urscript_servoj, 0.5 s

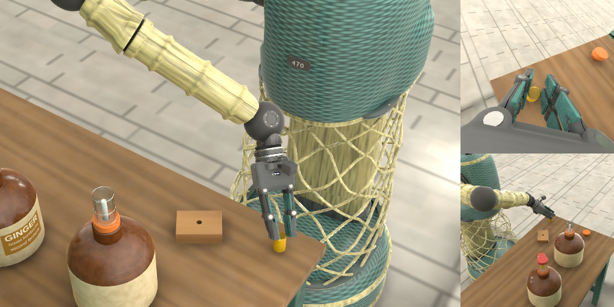R joints 111 18 57 132 32 50 99, 571 159 825, 51 50 -70, 70 -71 0, 24. Torso joints 537. Camera 1518 570 1970, -64 -37 -67, -51 86 2
servoj([1.9307, 0.3127, 1.0018, 2.3003, 0.5589, 0.8811, 1.7240])
rq_move(200)
set_torso([0.537])

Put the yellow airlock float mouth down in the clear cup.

servoj([2.1020, 0.3969, 1.0047, 2.2991, 0.7502, 0.7658, 1.6233])
rq_move(211)
